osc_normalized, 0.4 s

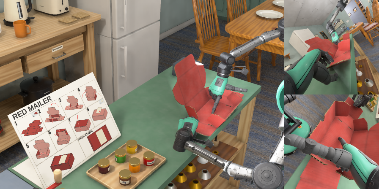R 472 -94 836, -2 -37 -93, 5 93 -37, 75, tips 122 2 32, 27 150 88, 6 34 82, -9 30 78, -19 32 72. L 440 249 856, 20 -55 -81, -27 76 -59, 41, tips 15 -19 124, 21 -75 125, 4 -75 125, -12 -76 122, -27 -78 109. Base. Camera -159 1433 1805, 51 -70 -50, -80 -60 1

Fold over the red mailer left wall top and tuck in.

[0.000, 0.000, 0.000, 0.000, 0.000, 0.000, -0.48, 0.000, 0.000, 0.000, 0.008, 0.008, -0.010, 0.000, 0.000, 0.000, 0.000, 0.000, 0.000, 0.000, 0.000, 0.000, 0.001, -0.012, -0.005, 0.000, 0.000, 0.000, 0.14, 0.000, 0.000, 0.000, 0.000, 0.000, 0.000, 0.000, 0.000, 0.000, 0.000, 0.000, 0.000, 0.000, 0.000, 0.000, 0.000, 0.000, 0.000]
